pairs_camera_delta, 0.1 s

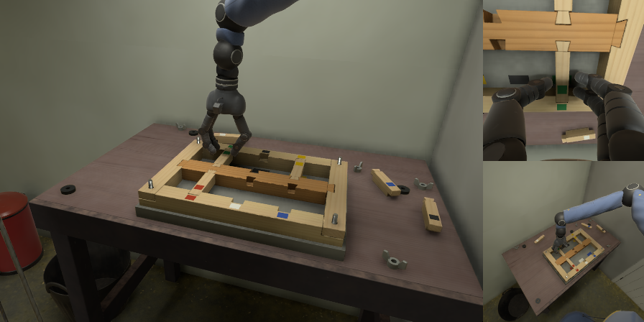R -50 -39 973, -6 89 45, -94 -20 27, 39, tips 0 -32 176, 15 30 178, -15 30 178. Base. Camera 499, 3 -89 -45

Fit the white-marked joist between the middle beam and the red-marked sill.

position x=+1 y=-24 z=+19 rotation rx=-0.6 ry=+7.7 rz=+3.6 grip=+3 thumb thumb_x=+0 thumb_y=-2 thumb_z=+1 index index_x=+0 index_y=+2 index_z=+0 middle middle_x=+0 middle_y=+2 middle_z=+0 | base forward=+0 left=+0 turn_left=+0.0
